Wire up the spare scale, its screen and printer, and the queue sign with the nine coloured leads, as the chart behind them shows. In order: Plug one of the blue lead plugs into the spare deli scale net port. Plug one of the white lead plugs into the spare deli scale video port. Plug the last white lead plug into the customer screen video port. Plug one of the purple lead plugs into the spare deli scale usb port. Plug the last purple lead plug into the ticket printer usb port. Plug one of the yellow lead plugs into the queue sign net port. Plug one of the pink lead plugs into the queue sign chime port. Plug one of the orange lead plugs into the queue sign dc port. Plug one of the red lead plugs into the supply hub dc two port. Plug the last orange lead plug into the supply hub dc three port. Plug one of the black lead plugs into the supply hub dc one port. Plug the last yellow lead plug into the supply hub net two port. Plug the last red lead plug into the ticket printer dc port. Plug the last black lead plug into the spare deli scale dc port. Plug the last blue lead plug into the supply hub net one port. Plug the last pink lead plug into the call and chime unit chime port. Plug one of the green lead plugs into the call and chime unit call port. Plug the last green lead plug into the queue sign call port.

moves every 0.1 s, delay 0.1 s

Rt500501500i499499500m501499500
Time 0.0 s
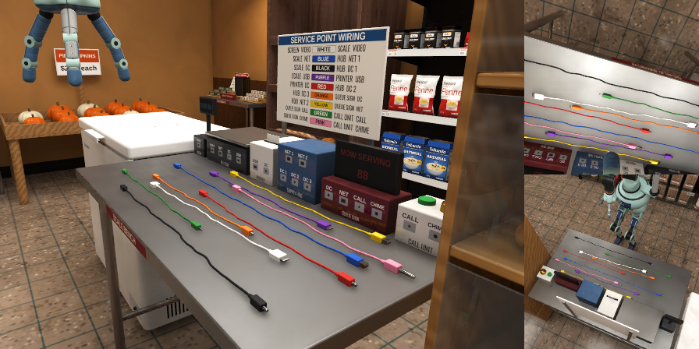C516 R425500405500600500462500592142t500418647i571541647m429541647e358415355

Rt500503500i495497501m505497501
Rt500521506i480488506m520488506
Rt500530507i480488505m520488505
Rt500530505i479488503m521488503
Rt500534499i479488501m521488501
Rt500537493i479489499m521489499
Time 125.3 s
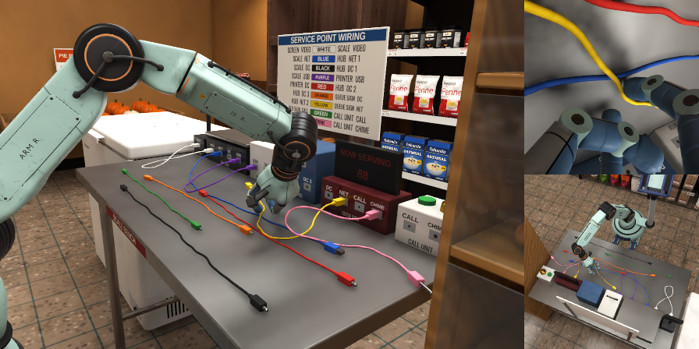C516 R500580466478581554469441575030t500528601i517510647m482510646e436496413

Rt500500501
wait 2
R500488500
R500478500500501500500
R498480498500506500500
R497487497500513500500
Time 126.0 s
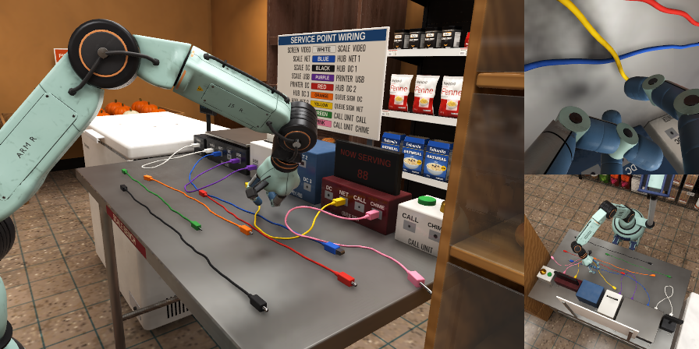C516 R500574466479581555471441576031t500528602i518510647m481511647e435495412

R497492496500517500500
R496494495500518500500
R496495495500518500500
R496494494500519500500
R495494494500519500500
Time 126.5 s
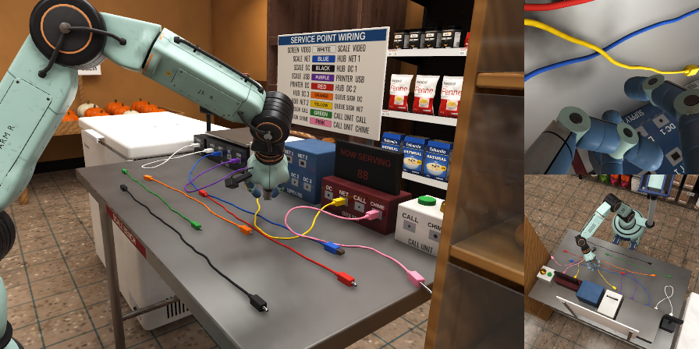C516 R498570464498581559497441581031t500528602i518510647m481511647e424486410

R495495495500518500500
R496495496500518500500
R496495496499518500500
R495495495499518500500
R495495495500519500500
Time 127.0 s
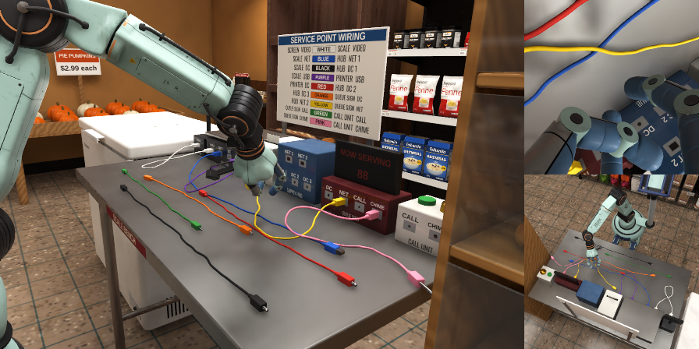C516 R497568461518581556525441577031t500528602i518510647m481511647e411480407

R495496495500518500500
R495498495500518500500
R495499495500519500500
R495499495500519500500
R495499494500518500500
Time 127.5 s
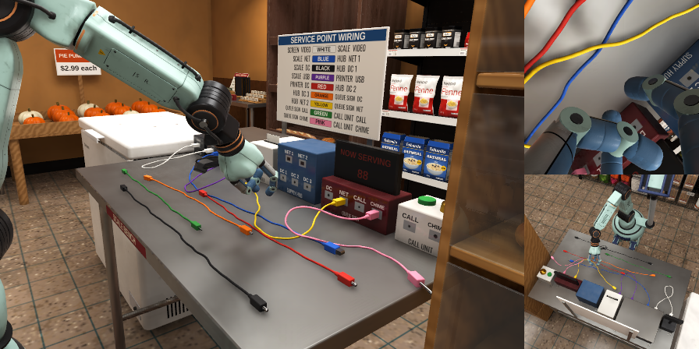C516 R495566458537581546551441563031t500528603i518510647m481511647e400476405

R494500494499518500500
R494500495499518500500
R495500496500518500500
R495500495501519500500
R494501495501519501500
